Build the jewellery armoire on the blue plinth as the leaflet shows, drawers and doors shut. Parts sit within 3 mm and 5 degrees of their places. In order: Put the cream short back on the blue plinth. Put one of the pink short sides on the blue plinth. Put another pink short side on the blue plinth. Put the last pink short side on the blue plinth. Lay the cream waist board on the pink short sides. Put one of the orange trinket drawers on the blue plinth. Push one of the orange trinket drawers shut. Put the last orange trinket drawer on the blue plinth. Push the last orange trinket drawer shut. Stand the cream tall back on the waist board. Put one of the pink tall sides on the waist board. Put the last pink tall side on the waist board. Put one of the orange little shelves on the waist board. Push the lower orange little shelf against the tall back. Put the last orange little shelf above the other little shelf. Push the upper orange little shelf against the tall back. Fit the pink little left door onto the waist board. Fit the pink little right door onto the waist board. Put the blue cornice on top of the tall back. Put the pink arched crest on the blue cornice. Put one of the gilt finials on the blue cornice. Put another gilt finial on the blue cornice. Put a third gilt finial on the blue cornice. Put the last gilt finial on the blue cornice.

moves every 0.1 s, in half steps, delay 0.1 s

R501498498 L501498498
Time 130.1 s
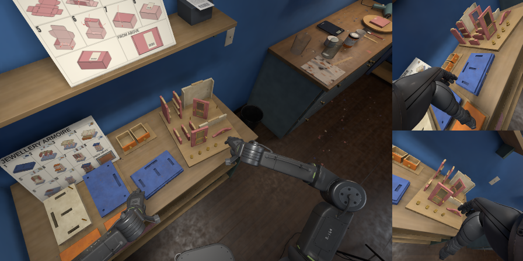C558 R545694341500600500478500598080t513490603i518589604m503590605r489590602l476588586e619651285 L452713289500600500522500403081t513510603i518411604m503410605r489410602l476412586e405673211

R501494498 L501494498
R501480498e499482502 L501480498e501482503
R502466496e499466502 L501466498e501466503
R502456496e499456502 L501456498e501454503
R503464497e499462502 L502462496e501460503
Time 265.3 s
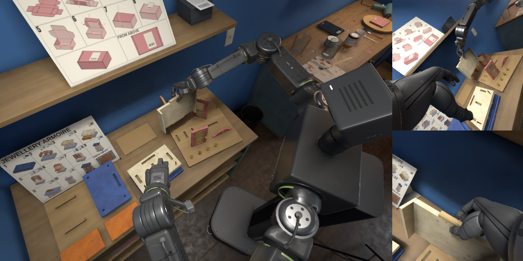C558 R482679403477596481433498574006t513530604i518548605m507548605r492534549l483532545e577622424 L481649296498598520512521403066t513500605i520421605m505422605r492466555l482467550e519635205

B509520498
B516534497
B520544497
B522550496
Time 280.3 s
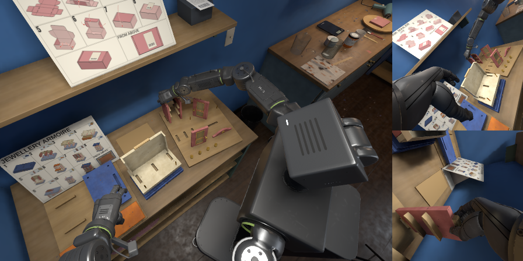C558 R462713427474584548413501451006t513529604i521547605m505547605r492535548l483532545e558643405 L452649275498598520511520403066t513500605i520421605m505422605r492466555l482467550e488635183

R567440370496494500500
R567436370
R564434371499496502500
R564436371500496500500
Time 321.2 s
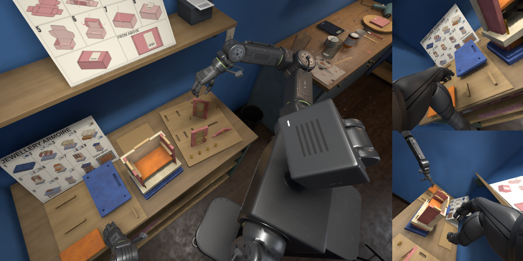C558 R511649386481598490414479454032t512517604i520562605m505562605r492534555l482533550e610630408 L430733261496600504579505438081t512522596i518398597m503398598r490398595l477403579e488659188

hold
L503502499
hold
hold
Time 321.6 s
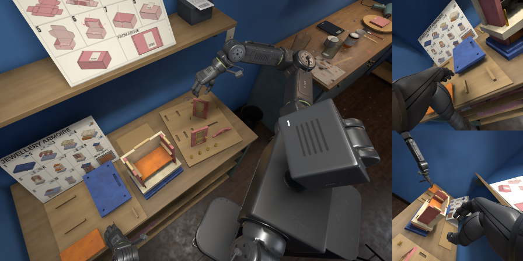C558 R511649386481598490414479454032t512517604i520562605m505562605r492534555l482533550e610630408 L430737261497600503579505439081t512522596i518398597m503398598r490398595l477403579e488661189

hold
hold
L502498501
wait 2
B500503498
B501512491
L501500498 B503525481
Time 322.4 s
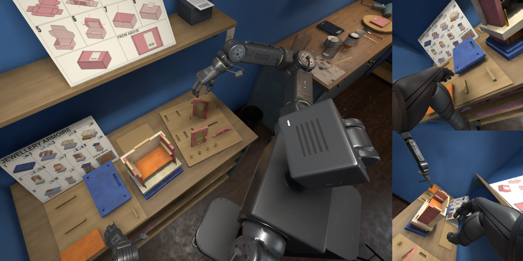C558 R511649386481598490414479454032t512517604i520562605m505562605r492534555l482533550e610630408 L430737261496600503579505438081t512522596i518398597m503398598r490398595l477403579e488661189

R498498490501500498500 B506538471
B507548464
B508555459
R498498495 B509558456
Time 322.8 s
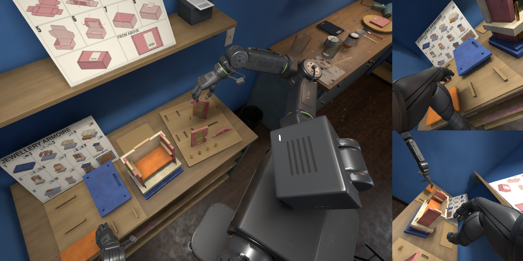C558 R510649378481598492410479462032t512517604i520562605m505562605r492534555l482533550e610629394 L419737261497600503573505432081t512522596i518398597m503398598r490398595l477403579e473661185

B510558455
B509555457
B507549462
B506539470
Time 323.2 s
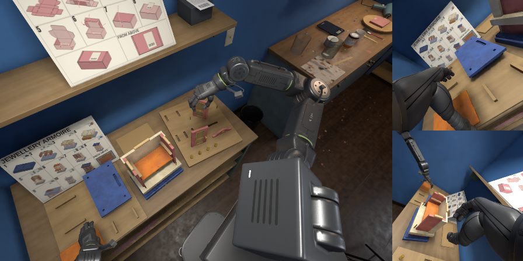C558 R508649366480598495406480474032t512517604i520562605m505562605r492534555l482533550e610630369 L403737262497600504564505423081t512522596i518398597m503398598r490398595l477403579e446661180

B504528479
B502515489
hold
hold
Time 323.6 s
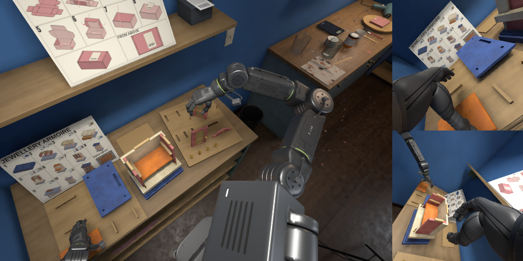C558 R506649361480598496404480479032t512517604i520562605m505562605r492534555l482533550e609630356 L395738262498600504559505420081t512522596i518398597m503398598r490398595l477403579e432661179

hold
hold
hold
hold
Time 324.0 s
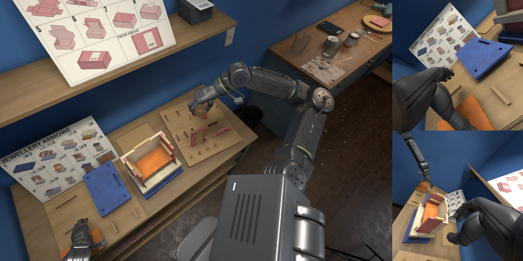C558 R508649363480598495405479479032t512517604i520562605m505562605r492534555l482533550e608630357 L397737263497600504559505420081t512522596i518398597m503398598r490398595l477403579e433661179

hold
hold
hold
L491510487
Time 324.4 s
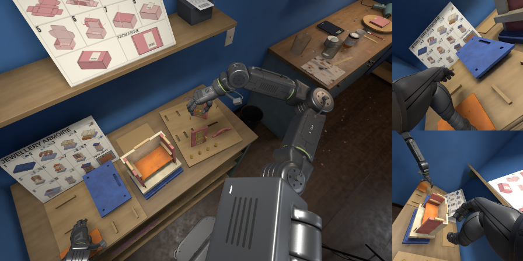C558 R507649362480598496404479479032t512517604i520562605m505562605r492534555l482533550e608630357 L396737263497600504559505420081t512522596i518398597m503398598r490398595l477403579e433661179

L477524469
L459540450
L449550439
L444554435
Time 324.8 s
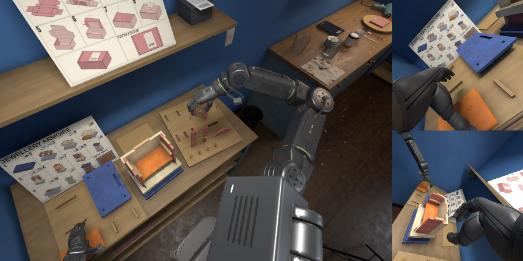C558 R507649362480598495404479479032t512517604i520562605m505562605r492534555l482533550e608630357 L392741259498600504559504420081t512522596i518398597m503398598r490398595l477403579e433661178

L448554436499498502500
L459550450
L472546465
L485534480
